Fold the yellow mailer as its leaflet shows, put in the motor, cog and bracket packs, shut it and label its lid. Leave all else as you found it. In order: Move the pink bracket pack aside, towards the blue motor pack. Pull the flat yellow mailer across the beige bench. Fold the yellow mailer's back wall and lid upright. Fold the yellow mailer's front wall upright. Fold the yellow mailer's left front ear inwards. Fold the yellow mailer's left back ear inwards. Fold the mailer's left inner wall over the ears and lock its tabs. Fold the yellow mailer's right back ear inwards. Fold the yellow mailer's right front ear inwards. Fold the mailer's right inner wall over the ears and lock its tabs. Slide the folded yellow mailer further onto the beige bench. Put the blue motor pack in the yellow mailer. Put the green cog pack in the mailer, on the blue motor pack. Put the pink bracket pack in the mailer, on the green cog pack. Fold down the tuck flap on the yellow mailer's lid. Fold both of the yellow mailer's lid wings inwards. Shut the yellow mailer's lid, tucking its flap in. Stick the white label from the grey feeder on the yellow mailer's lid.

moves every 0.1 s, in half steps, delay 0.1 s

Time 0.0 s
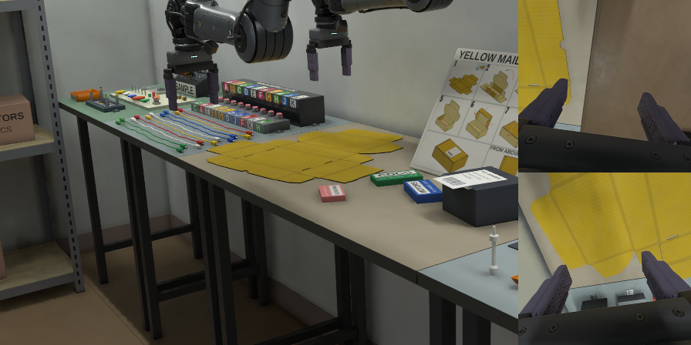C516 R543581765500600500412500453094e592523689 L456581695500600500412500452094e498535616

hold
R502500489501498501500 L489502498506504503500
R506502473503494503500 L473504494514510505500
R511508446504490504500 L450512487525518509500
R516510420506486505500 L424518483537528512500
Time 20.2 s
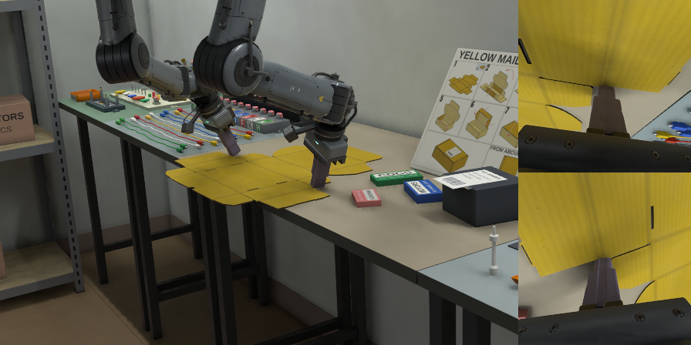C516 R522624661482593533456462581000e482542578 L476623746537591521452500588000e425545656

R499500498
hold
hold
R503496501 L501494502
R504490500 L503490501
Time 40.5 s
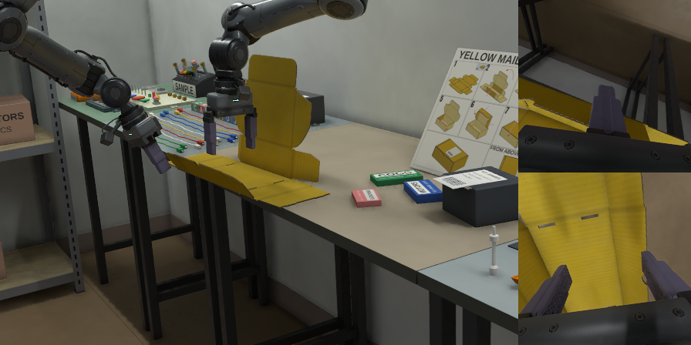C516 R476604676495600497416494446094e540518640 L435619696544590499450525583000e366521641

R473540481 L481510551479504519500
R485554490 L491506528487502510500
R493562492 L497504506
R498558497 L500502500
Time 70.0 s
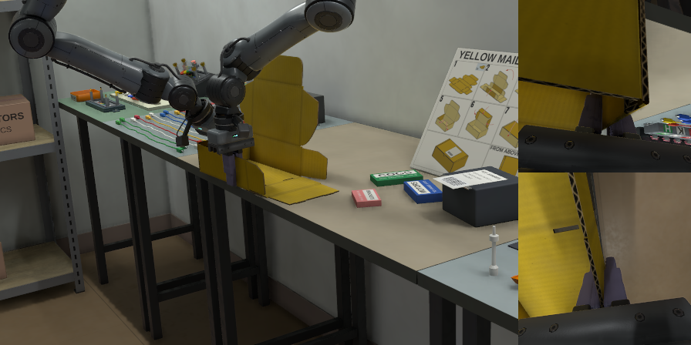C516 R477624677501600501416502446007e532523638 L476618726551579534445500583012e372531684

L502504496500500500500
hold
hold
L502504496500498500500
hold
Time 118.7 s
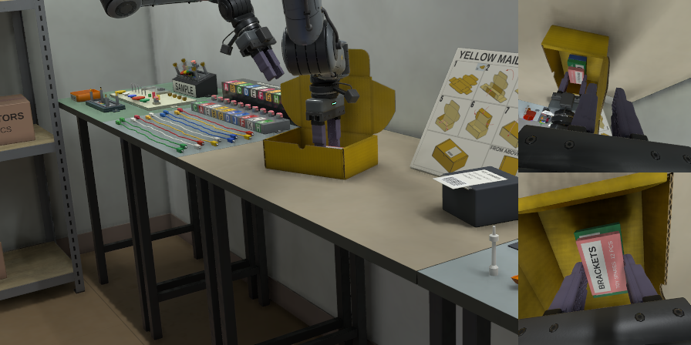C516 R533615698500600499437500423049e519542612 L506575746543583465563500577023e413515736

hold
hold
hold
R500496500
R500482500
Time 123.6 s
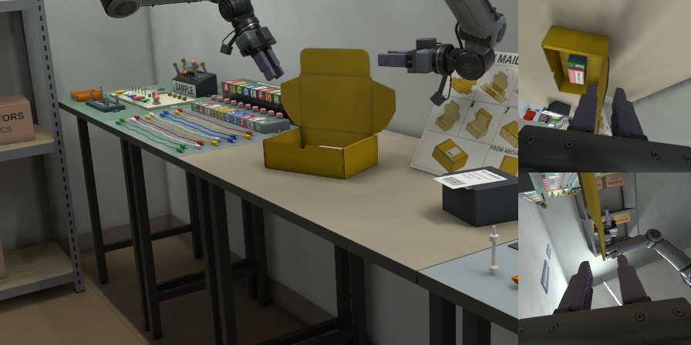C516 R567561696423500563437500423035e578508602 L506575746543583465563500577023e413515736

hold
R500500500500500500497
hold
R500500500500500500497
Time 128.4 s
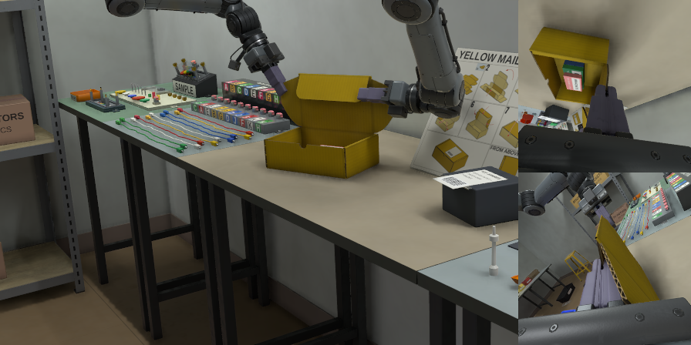C516 R553582701423500564556548568002e567519608 L511585743544583465564499577002e416515736

R490484487456500540500
R489480485446500546500
R490474487442502548500
R492474491443502549500
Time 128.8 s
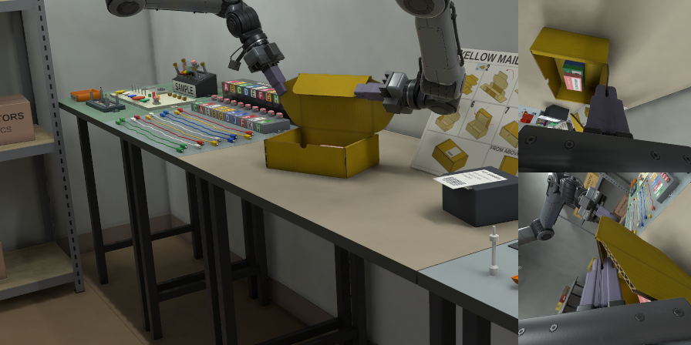C516 R552579698423500563542576550002e572515602 L511585743543583465563500577002e416515736

R494474494447500547500
R496476498453500539500
R498482497466502529500
R499490498479502519521
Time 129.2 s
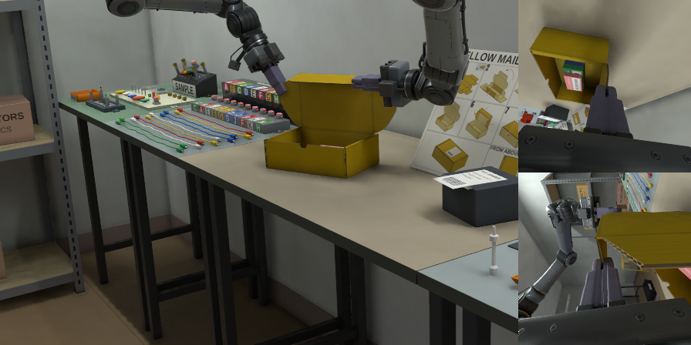C516 R550573696423501563506600507002e576513596 L511585743543583464563500577002e416515736

hold
hold
hold
hold
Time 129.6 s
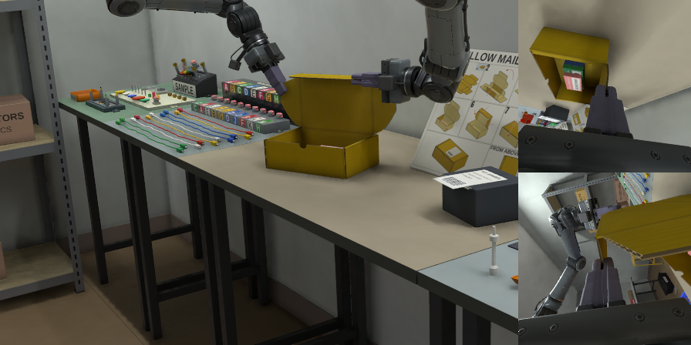C516 R550571696423500564497600497002e576513594 L511585743543583465564500577002e416515736

R500500500500500500500
R504500495
R515500486
R532500475496502500500
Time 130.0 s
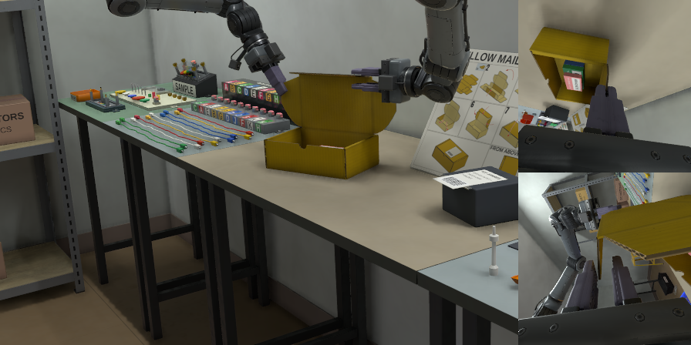C516 R550571696423500564498600497023e576513594 L511585743543583465564500577002e417515736

R546498464488506503500
R554498462475512505500
R550498466458520508500
R543496475446524511500
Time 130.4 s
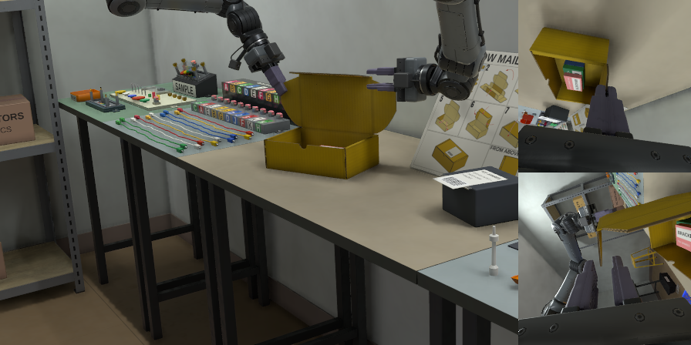C516 R558571690425504566496599490023e579509587 L511585743543583465564500577002e416515736

R538498482442528511500
R533498490439530510500
R528502493437528511500
R526502497440528512500
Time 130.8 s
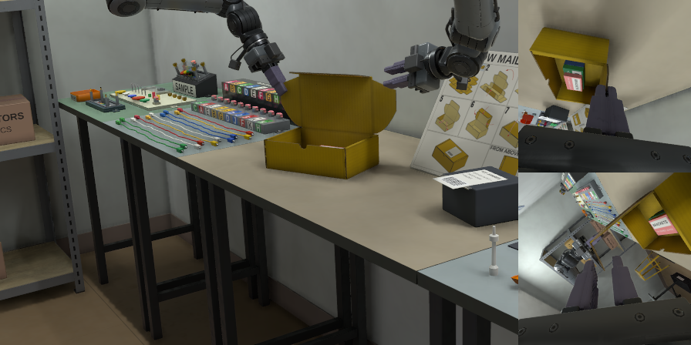C516 R568571685440532573480583448023e583502574 L511585743543583465564500577002e416515736

R522506501440528512500
R519508505437528511500
R516508512437530511500e516476548
R511510515439528510500
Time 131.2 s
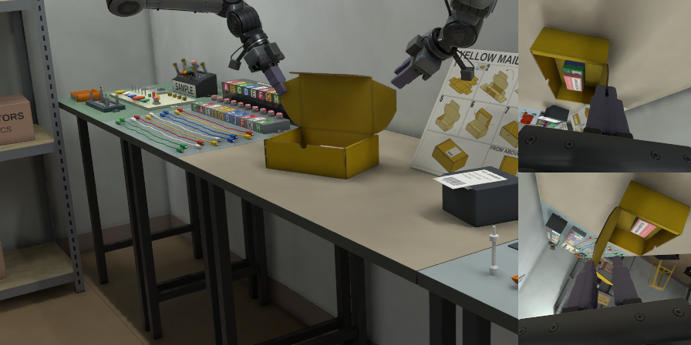C516 R573572685451560563459549423023e586496575 L511585743543583465564500577002e416515736

R507512517442526511500
R504510519448524510500
R501510513462518506500
R499506510477510504500
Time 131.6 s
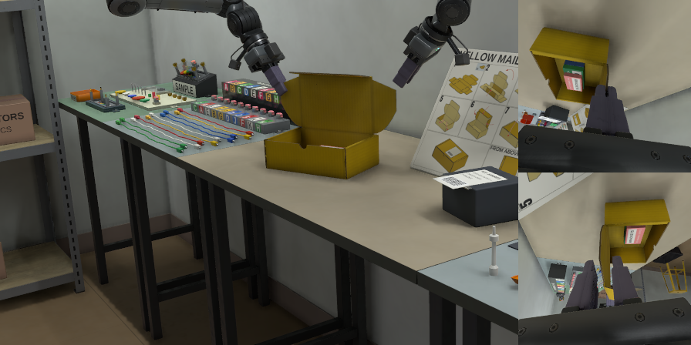C516 R575574688456580542440509420023e588493591 L511585743543583465564500577002e417515736

hold
hold
R499502498500500500500
hold
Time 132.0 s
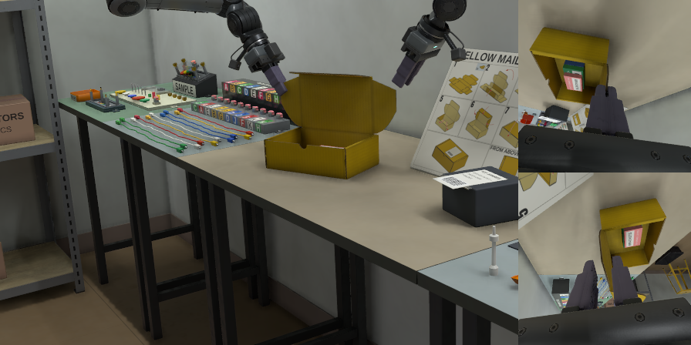C516 R575575690457583535437500423023e587492597 L511585743543583465564500577002e416515736

R498502501
R498506504
R493516508
R488526512
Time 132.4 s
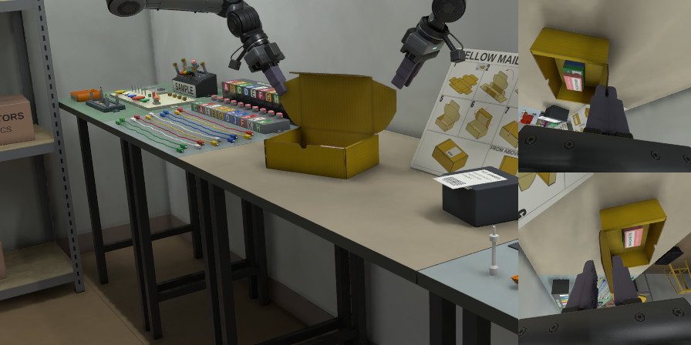C516 R575575690457583536437500423023e587492598 L511585743543583465564500577002e416515736

R485532514
R486534515500498500500
R487530514
R490522510
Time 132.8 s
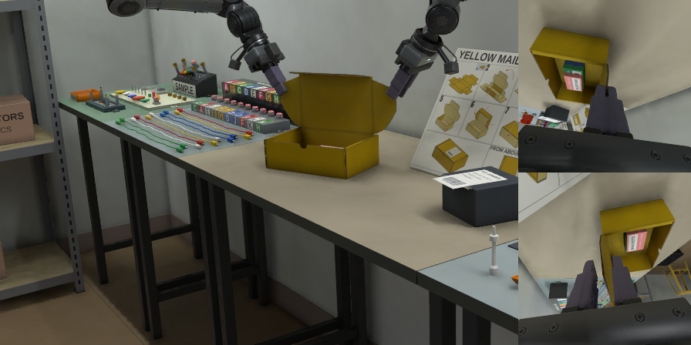C516 R572583693456583535437500422023e585496602 L511585743543583465564500577002e416515736

R494512506500500500477
R498504504
hold
hold
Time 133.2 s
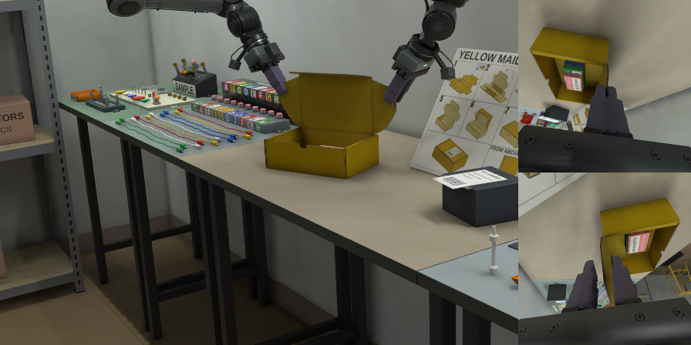C516 R571585695456583535437500422023e583497604 L511585743543583465564500577002e416515736

hold
hold
hold
hold
hold
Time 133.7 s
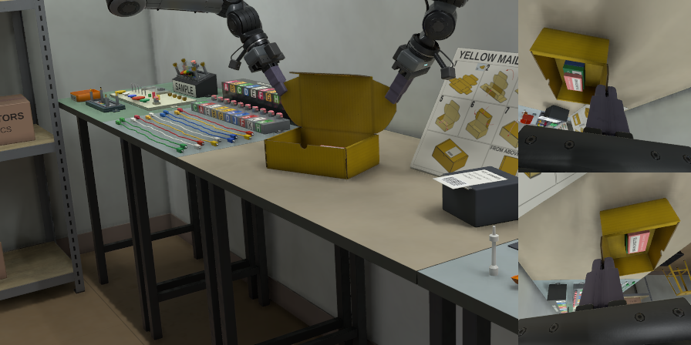C516 R571585695456583535437500422003e583497604 L511585743543583465564500577002e416515736

hold
R499502498499502498500 L499500498499498498500
R497502495499510498500 L499500494499490498500
R497502490500520500500 L498502489499478498500
R494502485500532500500 L498502480497466499500
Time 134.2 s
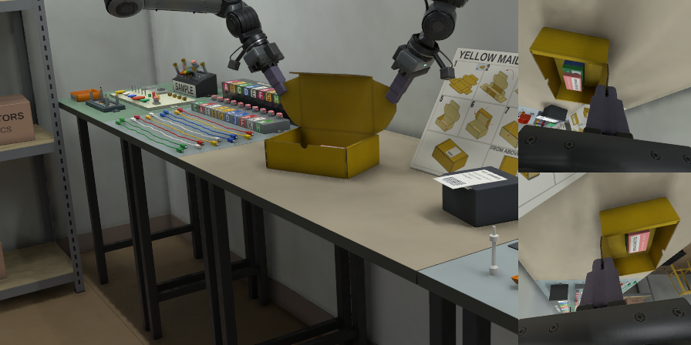C516 R571585694457583537435500424002e584498602 L511585743544583467561500579002e415515736

R492502482500542500500 L497502474497456499500
R489502481500548500500 L498502469497450499500
R490502483500550500500e497514439 L500502468497448499500
R489502485500550500500 L503502466499448498500
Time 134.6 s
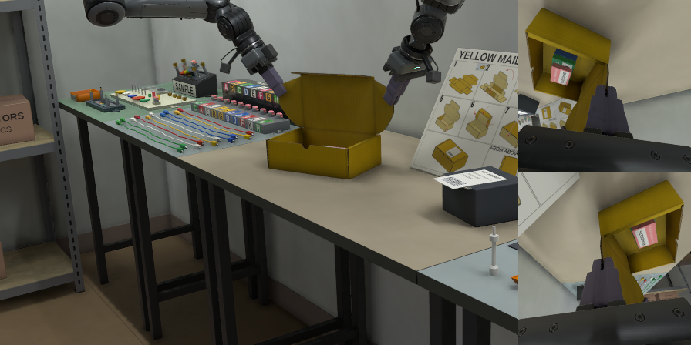C516 R569585691468583546418500443002e584502588 L510585739552583479538499593002e403520730

R488502488500548500500 L506502466497448499500
R487502489498548501500 L509502467497448499500
R486502492498548501500 L511502468498448501500
R487502494500548500500 L513502467500448500500
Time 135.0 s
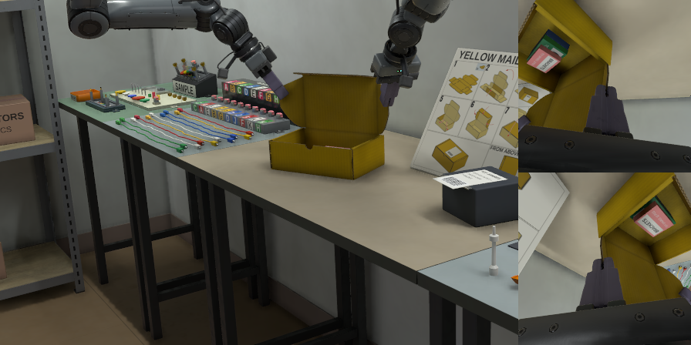C516 R566585688490583555402500482002e582505578 L510585731556583505492499600002e395526720

R485502495500548500500 L514502469499448498500
R485502497500548500500 L515502470499450498500
R487502501498548501500e485524514 L518500471499450498500e528518484
R489502502498548501500 L521500472497448499500e544506509
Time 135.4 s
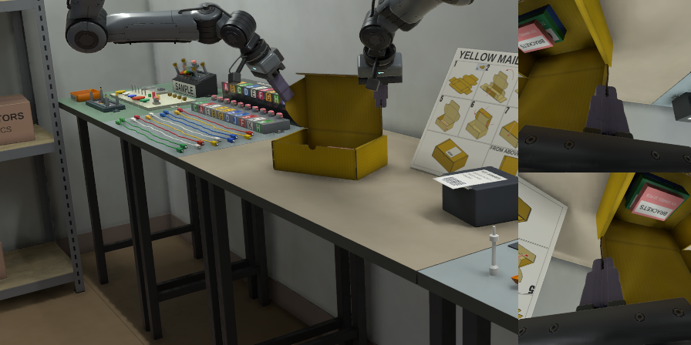C516 R563585687509583555401500516002e578511576 L512585725550583524457499591002e397533711

R490502503500546500500 L523500475497450499500
R491502505500542500500 L522502478500454500500
R490504503503536498500 L517502478501462497500
R490506499508524493500 L510506478508476493500
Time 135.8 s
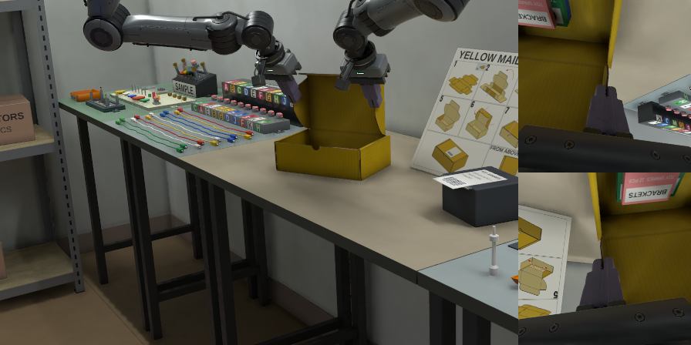C516 R560585687530583547416500554002e573517580 L517585719535583544423500564002e410532717

R487510494513512490500 L503508477513488490500
R488512491516504488500 L496512481515496486500
R488514488516498488500 L493514483516500488500
R488516488516496488500 L492514486518502487500
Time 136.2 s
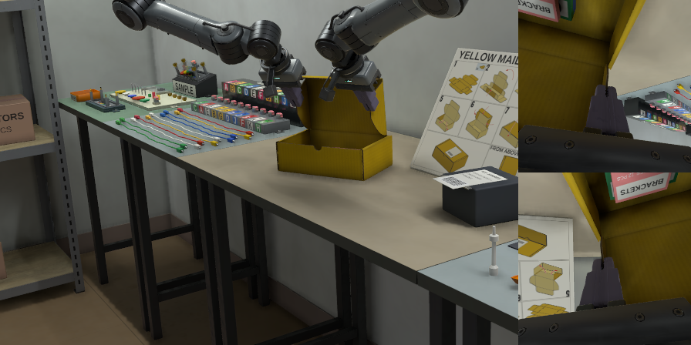C516 R559586686541577549424499565002e576514584 L518587716534577554415501552002e427520731

R487518486517498485500e510478568 L491516484520502486500
R487520486519500484500 L491518484521502485500e618442496
R490522487519498484500e474520563 L490520487523502484500
R491522489519498484500e461544532 L491520489521500485500
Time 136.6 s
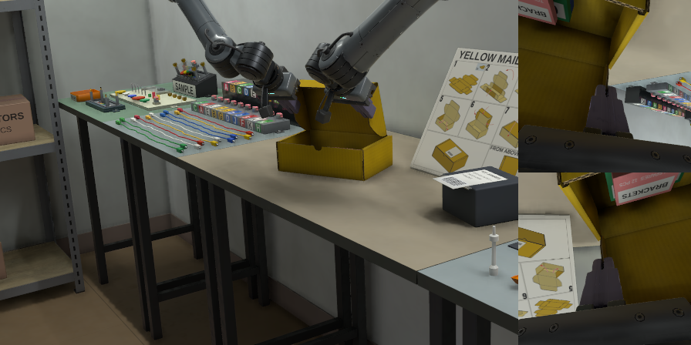C516 R556590683550561562424497564002e578509599 L515590712543562566415502553002e451506735

R490520487517500485500e454554508 L491520489520500486500e561494462
R491520489517500485500e452556493 L491520489520500486500e533508469
R491522492520500486500e444564475 L492522491522500482500e524528461
R490526490525500483500e426578444 L493526488526498480500e517548446
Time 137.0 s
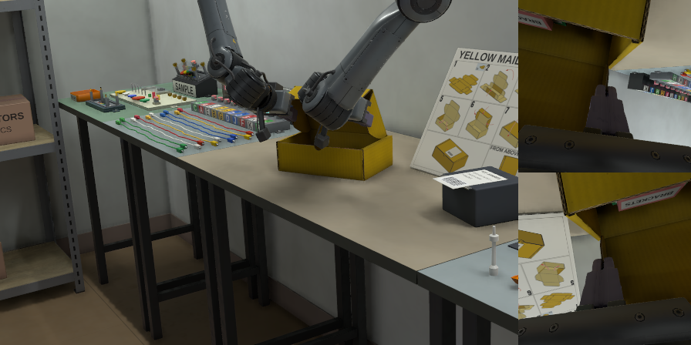C516 R555594681556543571422496563002e568520603 L514594710549544575416503554002e467504727

R491524489520500483500e428568440 L493524488524498481500e508550447
R494518490515500489500e445542458 L494518490517500485521e502538460
R499508498507500496500e469520479 Le499522478
L500502500502498496500
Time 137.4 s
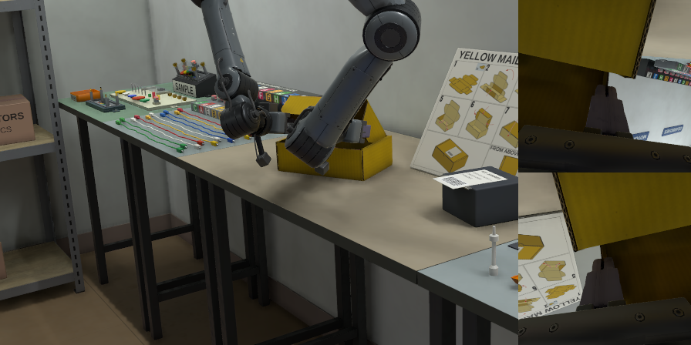C516 R553599678560523577422495562002e553534592 L512599708554524580417504555002e469513717

R501500502500500500500
hold
hold
hold
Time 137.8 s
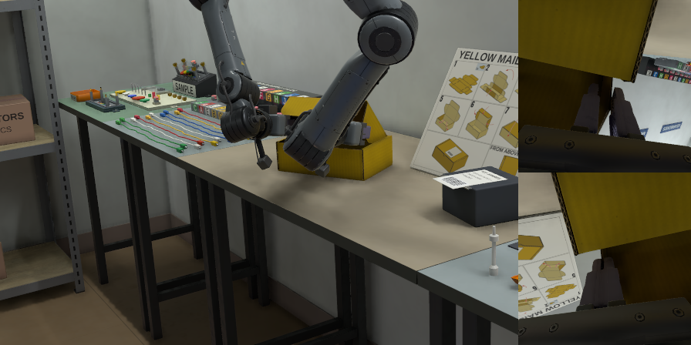C516 R553599679560523577422495562002e552535591 L512599708554523581416505554023e469514716

L495498491
L488494479500500500540
L473488465499504505540
L458482455498510513534
